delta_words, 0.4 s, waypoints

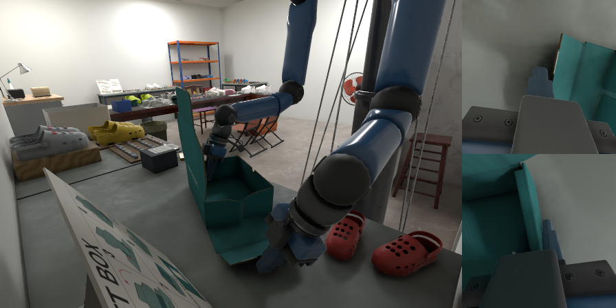R -102 360 767, -34 93 -12, -33 0 94, 13. L 51 355 350, -46 87 17, -32 -34 88, 0. Base. Camera 387, -2 34 94, 100 4 0

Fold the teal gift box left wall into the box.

R down 6 away 1 tipaway 0 close 4 L left 4 up 1 away 5 tipaway 0 open 15 B500500500
